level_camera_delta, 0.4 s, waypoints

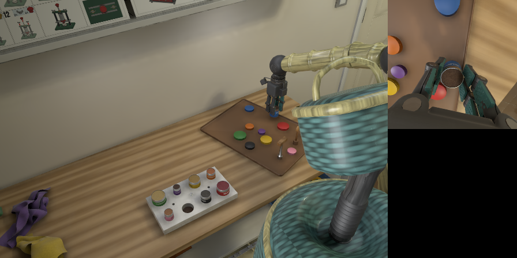R 330 888 1233, 0 100 1, 83 0 55, 39. Camera 949, -4 63 78, 100 7 0

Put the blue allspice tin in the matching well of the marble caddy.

R467449457500500500490
